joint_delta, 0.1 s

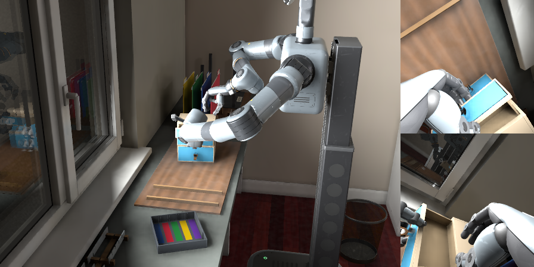R joints 67 48 -93 144 19 -115 126, 417 -60 276, 24 -8 -97, 91 -33 25, 24, tips 17 26 123, 25 67 125, 6 67 124, -13 40 66. L joints 38 64 -65 102 -74 35 -63, 479 24 195, 14 -98 -13, -3 -13 99, 35, tips 17 -21 123, 26 -73 124, 6 -72 125, -14 -42 57. Torso joints 720. Base. Camera 99 1905 967, 17 -91 -37, -98 -18 1

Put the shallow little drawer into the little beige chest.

R500500500500500500500501t500500500i500499500m500501500r500500499 L484492508493515493474485t505463486i498520494m500520492r500501501 B500500500
